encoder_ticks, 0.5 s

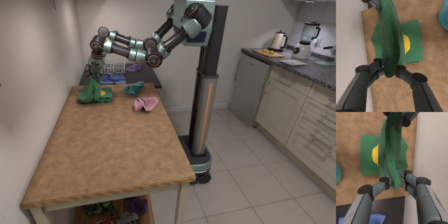R joints 39 -13 70 5 -92 -4, 664 -71 196, 27 28 -92, 93 16 32, 1, tips 0 -3 144, 12 15 148, -12 16 146. L joints 39 -13 68 5 -91 0, 659 67 180, 24 -29 -93, -96 10 -27, 1, tips 0 5 144, 12 -12 148, -12 -16 144. Torso joints 787. Base. Camera 429 1305 632, -17 -85 -50, -98 17 5
2495,1902,2849,2099,999,1997,1,0,-3,144,12,15,148,-12,16,146,2496,1903,2817,2107,1008,2043,1,0,5,144,12,-12,148,-12,-16,144,787,0,0,2048

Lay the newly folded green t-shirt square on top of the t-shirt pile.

2453,1917,2860,2135,1006,2000,0,0,20,129,12,-11,136,-12,-2,138,2465,1916,2813,2148,1015,2022,0,0,-20,128,12,15,134,-12,-3,139,787,0,0,2048
